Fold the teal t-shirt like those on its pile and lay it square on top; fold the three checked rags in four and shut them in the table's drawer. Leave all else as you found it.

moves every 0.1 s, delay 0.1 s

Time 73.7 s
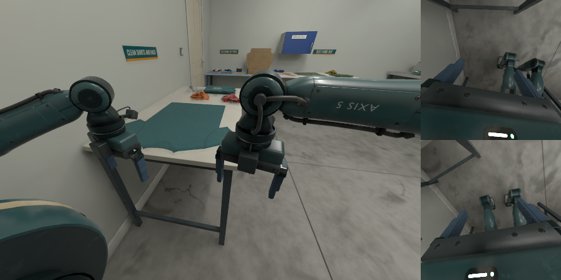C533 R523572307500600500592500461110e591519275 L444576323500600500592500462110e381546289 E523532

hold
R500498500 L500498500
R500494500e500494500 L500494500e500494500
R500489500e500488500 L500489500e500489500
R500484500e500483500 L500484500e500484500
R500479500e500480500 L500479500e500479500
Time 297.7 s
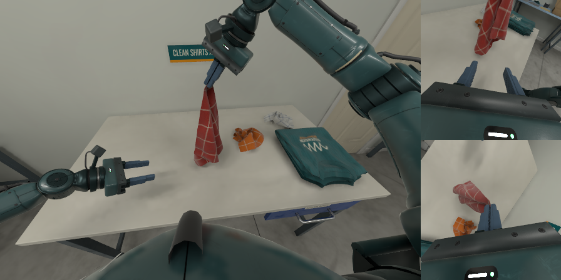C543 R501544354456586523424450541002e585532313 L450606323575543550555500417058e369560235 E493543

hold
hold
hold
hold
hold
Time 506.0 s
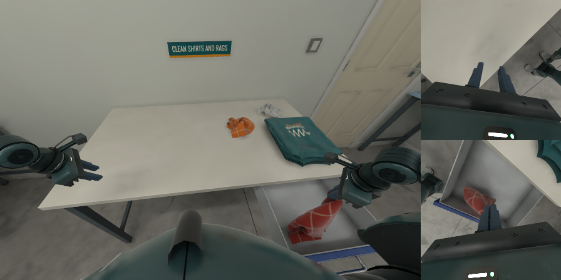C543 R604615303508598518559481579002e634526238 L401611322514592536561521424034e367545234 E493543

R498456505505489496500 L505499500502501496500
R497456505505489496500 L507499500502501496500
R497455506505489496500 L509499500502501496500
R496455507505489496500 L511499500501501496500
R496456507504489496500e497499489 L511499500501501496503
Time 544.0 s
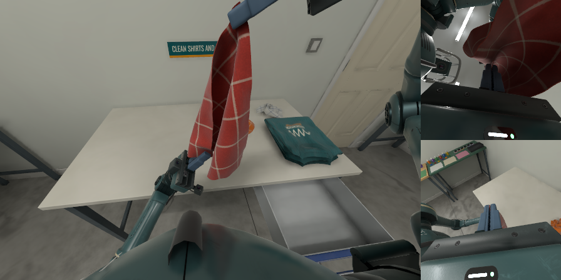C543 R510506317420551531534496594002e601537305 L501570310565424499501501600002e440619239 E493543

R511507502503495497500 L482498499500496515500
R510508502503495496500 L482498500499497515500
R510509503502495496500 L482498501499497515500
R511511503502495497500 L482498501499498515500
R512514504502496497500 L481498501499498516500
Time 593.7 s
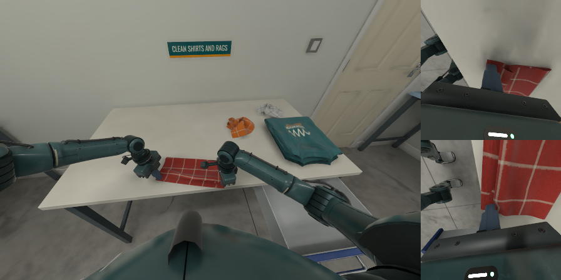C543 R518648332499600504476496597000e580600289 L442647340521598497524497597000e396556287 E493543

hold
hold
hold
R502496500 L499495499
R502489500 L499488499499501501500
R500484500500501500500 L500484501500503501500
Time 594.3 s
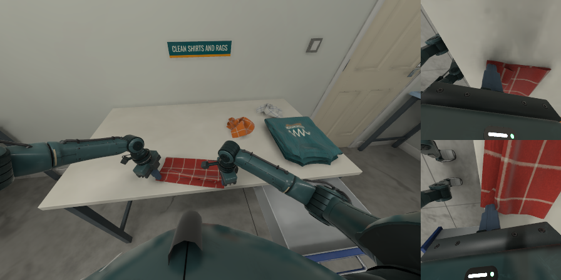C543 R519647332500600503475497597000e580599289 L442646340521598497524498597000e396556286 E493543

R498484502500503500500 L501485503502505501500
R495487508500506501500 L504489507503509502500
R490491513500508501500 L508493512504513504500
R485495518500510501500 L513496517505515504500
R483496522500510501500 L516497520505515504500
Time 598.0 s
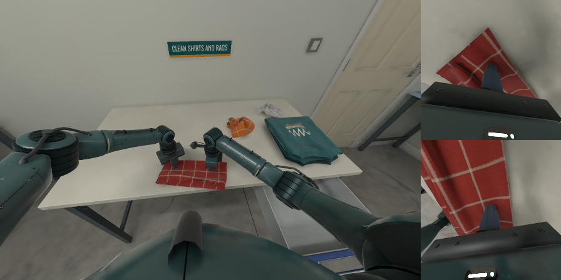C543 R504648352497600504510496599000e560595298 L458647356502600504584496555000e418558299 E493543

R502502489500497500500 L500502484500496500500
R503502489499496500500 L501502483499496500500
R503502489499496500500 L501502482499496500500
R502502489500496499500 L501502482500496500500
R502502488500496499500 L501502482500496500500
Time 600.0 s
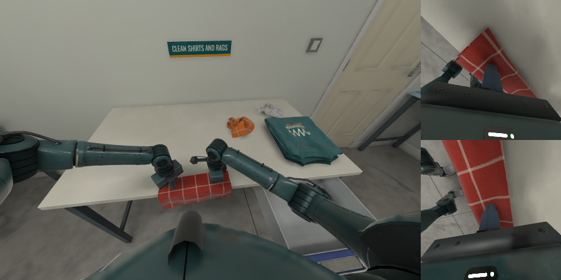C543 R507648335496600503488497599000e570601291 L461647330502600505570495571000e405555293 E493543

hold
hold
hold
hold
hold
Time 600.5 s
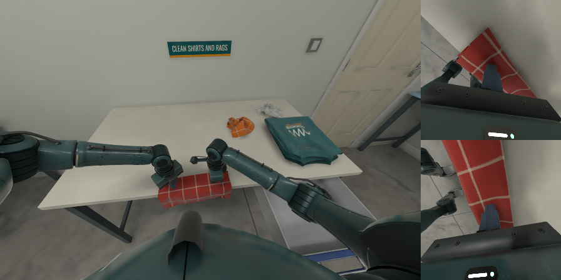C543 R507648335496600503488497599000e570600291 L461647330502600505570495571000e405555293 E493543

hold
hold
hold
hold
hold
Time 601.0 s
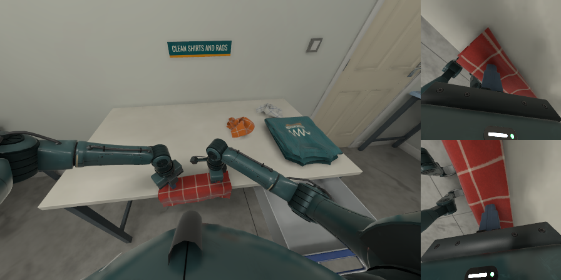C543 R507648335496600503488497599000e570601291 L461647330502600505570495571000e405555293 E493543

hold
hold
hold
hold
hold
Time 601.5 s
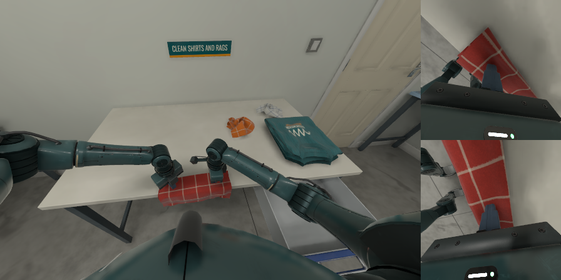C543 R507648335496600503488497599000e570601291 L461647330502600505570495571000e405555293 E493543

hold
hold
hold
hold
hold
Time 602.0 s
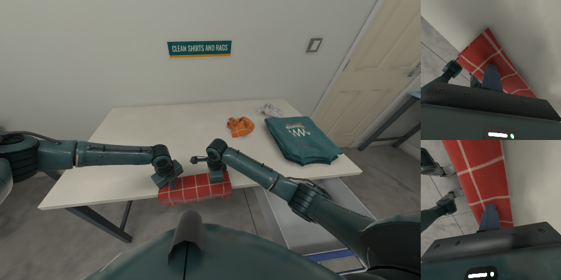C543 R507648335496600503488497599000e570601291 L461647330502600505570495571000e405555293 E493543

R501502499
hold
hold
R500503500 L499501500
R500502501 L499501501
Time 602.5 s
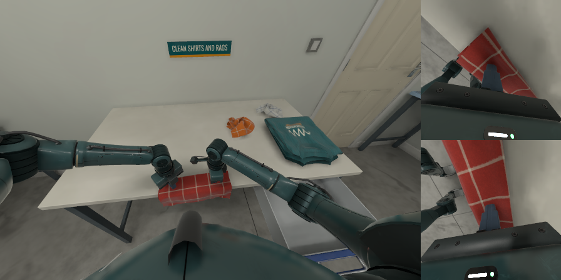C543 R507648335496600503488497599000e570600291 L461647330502600505570496571000e405555293 E493543

R500502503 L499502503
R500502505 L499502505
R499502507 L499502508
R499502509 L499502509
R499502510 L499502511
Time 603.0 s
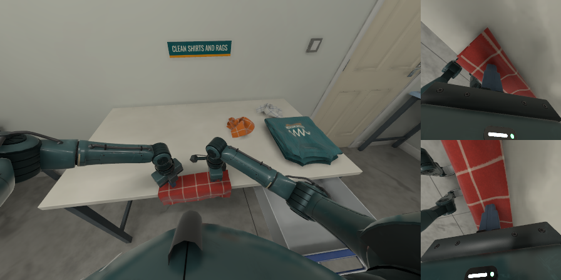C543 R506648337497600502488497599000e569600292 L460647332502600504570496571000e405555294 E493543

R499502512501501500500 L498502512500501500500
R499502513 L498502514
R499502514 L498502514
R499502514 L499502515
R498502515500501500500 L498502516500501500500
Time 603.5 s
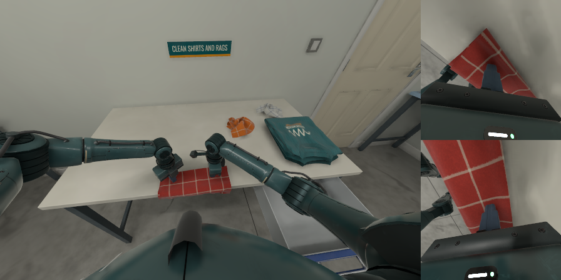C543 R506648343497600503489497599000e566598295 L460647338502600504571496571000e407556295 E493543

R498502515 L498502517
R498502515 L498502517
R499502515500501500500 L498502515
R499502515 L498502515500501500500
R499502514 L498502514
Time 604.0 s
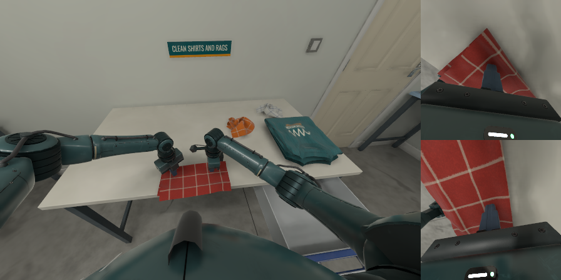C543 R505648351497600503490497600000e562595298 L459647347502600504571496570000e411558296 E493543

R499502513 L499502513
R499502511 L499502512
R498502510500501500500 L499502511
R499502508 L499502509
R500502507 L499502507
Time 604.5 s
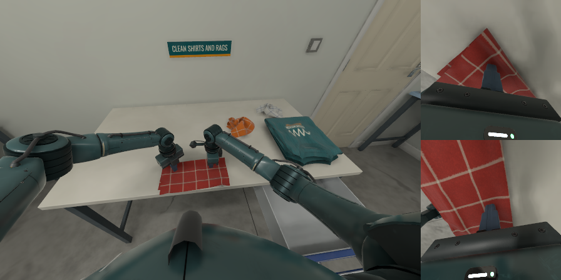C543 R504648357497600502491497600000e558592301 L458647353502600504572496570000e415559298 E493543

R500502505 L499502505500501500500
L500502503
L500502502
R500502501
hold
hold
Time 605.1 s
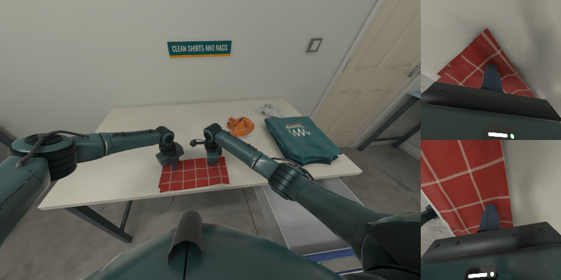C543 R504648358497600503491497600000e556591302 L458647355502600504572496569000e417560298 E493543

hold
R499492500 L498492500
R497482500500501500510 L497483500
R495479500501503500506 L495478500502503500500
R493482498500506500509 L493480498502508501510
R490486497500510501500 L490484496503512501507
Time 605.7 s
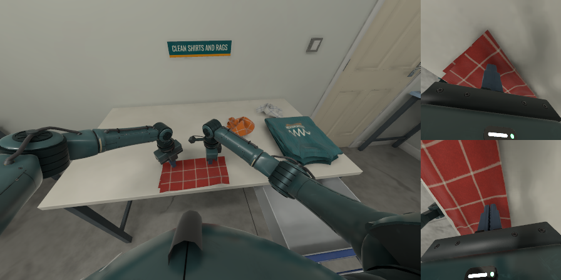C543 R503642358497600503493497600002e557590303 L457641354502600505573496568000e413556297 E493543

R489489497500513501506 L488488495503515501506
R488492496500514500500 L487490492504517501500e481489491
R486493496500514500505 L486490490504517501505e480487490
R485494495501514500500 L485492488504517501500
R485495494501515500505 L484494487504517501500
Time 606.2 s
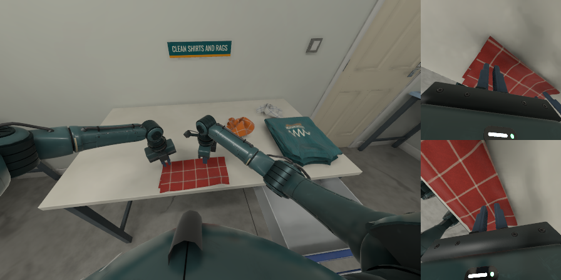C543 R497637356497600504516496599017e552589303 L450635351502599511589494545010e404551293 E493543

R484495493500515500500 L485494486504517501500
R483496494500514500505 L484494485504517501505
R483497494500514500500 L483496485504517501500
R483498494501514501505 L483497485503517501503
R484499494501514501500 L484496485503517501500
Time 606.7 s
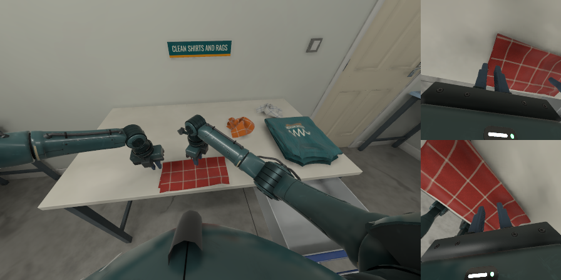C543 R488634353498600506542495591027e545589301 L442631343504598518599493514015e392547284 E493543

R484499494500514500504 L485496486504517501503
R484499494500514500500 L484497486505517502500e482493479
R485499495500514501504 L484498487505516502500
R486500496500514501500 L485497487505515504500
R485501496500514501504 L485497488506515505505
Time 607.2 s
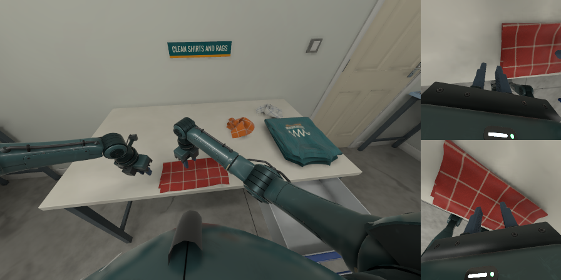C543 R480634350499600507562495578040e537589299 L434630336507597523599496485021e382545274 E493543

R485502496500513501500 L484497488506515505500
R484502495500513501504 L484497488506515505500
R485503496501514501500 L485498488507515505500
R485503496501514501503 L485498488507515506505
R485504496500513501500 L485497488507516506500
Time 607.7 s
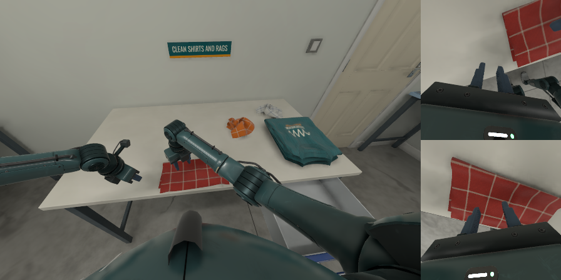C543 R471635348499600508581496558048e530588297 L425629329506594533589510456026e375544262 E493543

R484504496500513501504 L485497488507516505503
R485505496500513501500e489495499 L485498488507515505500
R486505496500513501500e493494502 L486498489506514505500e492498475
R491504498500508501500e499492506 L492499493503509503500
Re505490510 L498499498501503501500
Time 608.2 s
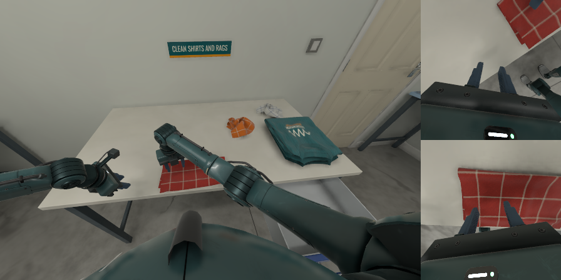C543 R464637346500600508593497536055e523585296 L417627323507590543572525435034e370543248 E493543

Re509490512
Re509489512 L500501500
Re508488512
Re506487511
R500500499500501500504e505487510 L499500499501500500503
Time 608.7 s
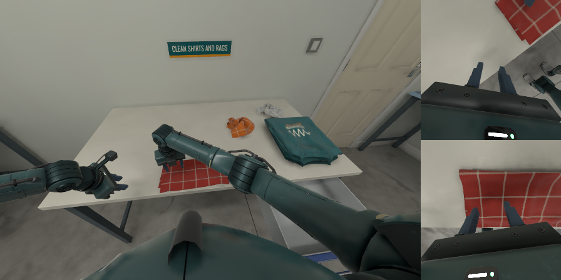C543 R463638346499600509594498534055e527579301 L416627322508590543570526433034e369543247 E493543

R494503498500505501500e497488505 L494499495503506502500
R489506497499510501505 L489499490505512504500e495505474
R486507497499512501500 L486498488506514505500
R486507497500512501500 L487499489506513505503
R489506497500510501500 L490499491505511504500
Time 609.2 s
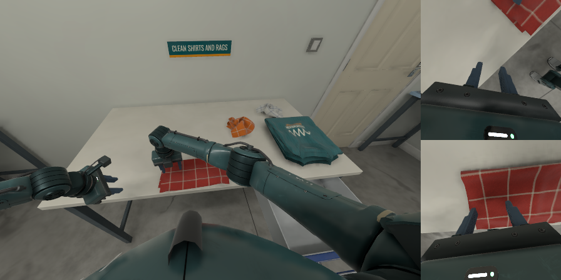C543 R460639345499600508597499525063e523574302 L413626319509588547561532428037e367544238 E493543

R492505498500507501500 L493499493504508502500
R496503499500504500500 L496499496502504501500
L498500499
hold
L500500501500500500500
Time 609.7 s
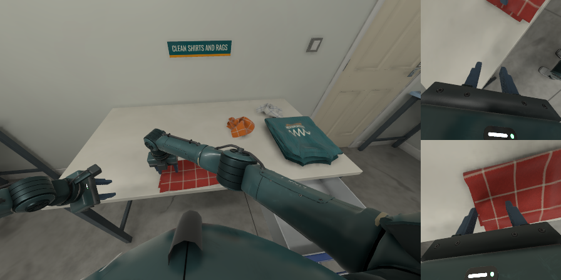C543 R455641344500600508599499511063e518573299 L409625316512585551548540422040e367545231 E493543

L500500500
Re501496501
hold
Re501493503
R500504500
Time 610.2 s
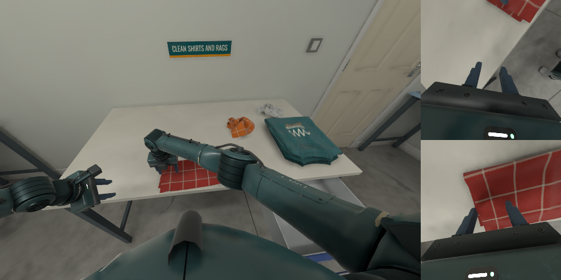C543 R455642344500600509599499512063e518573300 L409626316512585551548540422040e367545231 E493543

R500508500
R500512498
R501513498
R500509499
R500504500
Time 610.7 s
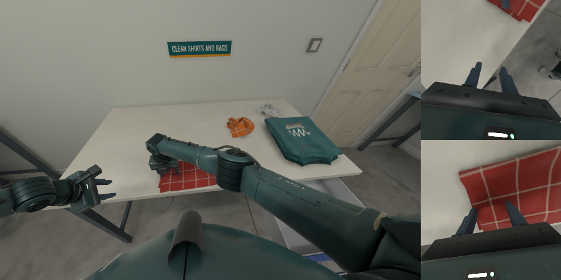C543 R456647344500600508599499511063e516573299 L409626316512585551548540422040e367545231 E493543

hold
hold
R500501500
R500502500
R500503500e500497500
R500504500
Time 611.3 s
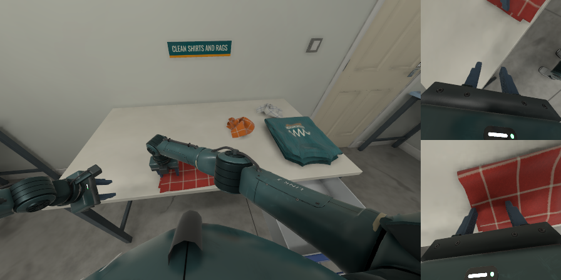C543 R456648344500600508599499512063e516573298 L409626316512585551548540422040e367545231 E493543

R500504500
R500505499e501497500
hold
R501504500
R501504500500500500500
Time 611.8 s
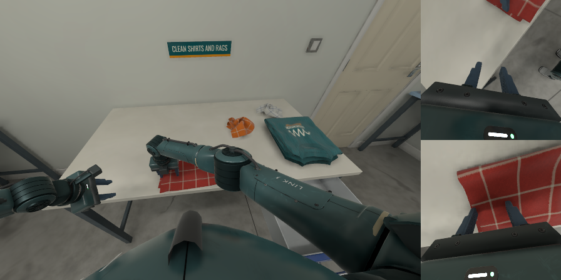C543 R455648344499600509599500512063e515571299 L409626316512585551548540422040e367545231 E493543

hold
R501504500500500500494
R502504500
R503504500500500500492
R504504500
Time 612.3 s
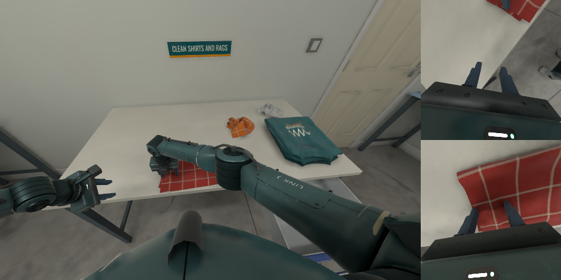C543 R456648344499600509599500512053e516571299 L409626316512585551548540422040e367545231 E493543

R505504500500501500494
R506504501
R505505501500500499493
R505505501
R505504500500500500493
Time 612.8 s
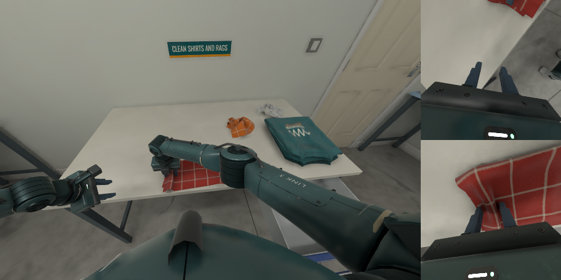C543 R457648344499600509599500512037e519572301 L409626316512585551548540422040e367545231 E493543

R506504501
R506505501500500499494
R506505501
R505504500500500499493
R506504501
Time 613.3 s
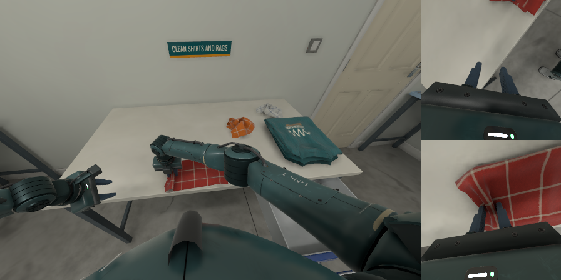C543 R459648344499600509599500512025e521573302 L409626316512585551548540422040e367545231 E493543

R506505501499500500493
R506505501
R506504501500500499493
R507504501500500499493
R506505501500500499495
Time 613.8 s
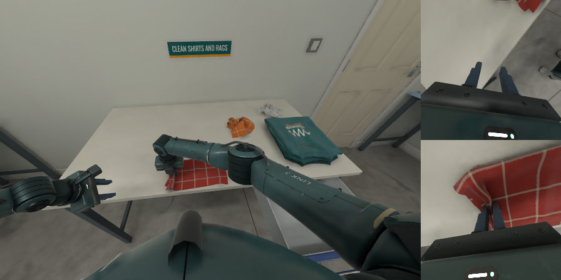C543 R461648345499600509599500512010e524573304 L409626316512585551548540422040e367545231 E493543

R505505501500501499495
R503505500500501499495
R503504500
hold
hold
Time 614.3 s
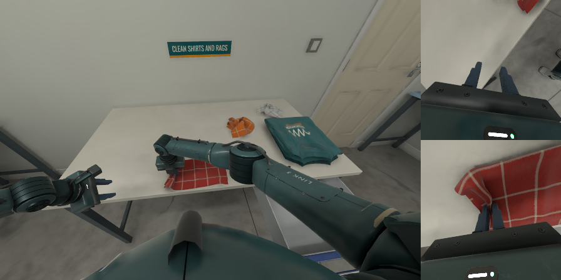C543 R462648345499600509599500511009e525573304 L409626316512585551548540422040e367545231 E493543

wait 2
R503499500500500500500
R503494500500500501500
R503487500499500503500
R503480501499499504500
R506477501499499506500
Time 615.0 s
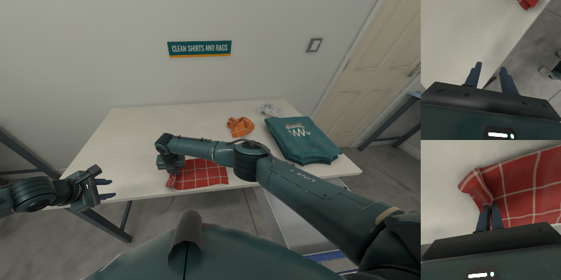C543 R462646344498600509599501511007e529573306 L409626316512585551548540422040e367545231 E493543

R509476501499500508500
R512477502499500509500
R514479502499499509490e535495510
R517484502498499510500
R519489503498500511500
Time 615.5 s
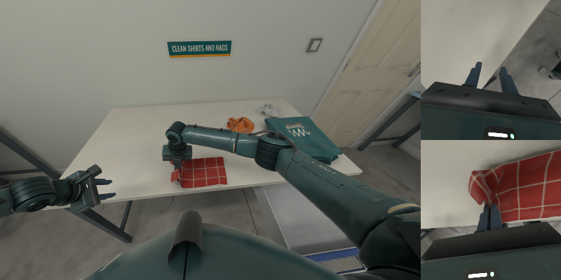C543 R467633345483598507598516513003e545571312 L409626316512585551548540422040e367545231 E493543

R521493503498500512500
R523494503499499512500
R524496503499499512500
R524498503498500512500
R523500503498500511500
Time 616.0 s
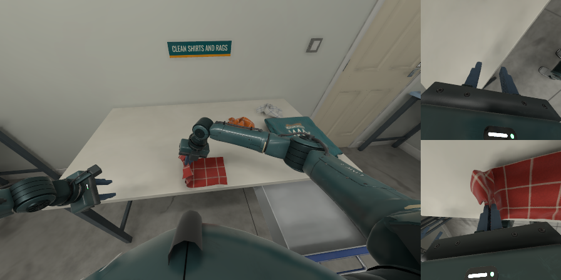C543 R479629347462593505592537513003e567574311 L409626316512585551548540422040e367545231 E493543

R523502503499499511500
R522506503499499512500
R522510503498500512500
R521512503498500512500
R519513503499500511500
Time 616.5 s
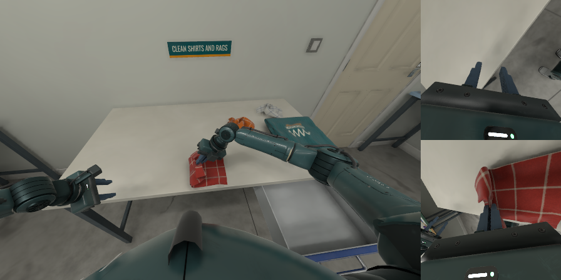C543 R490630348446584502583554513003e583580304 L409626316512585551548540422040e367545231 E493543

R517514503499500510500e515509486
R514513502499499510500
R511512502499499508500
R508510501499500506500
hold
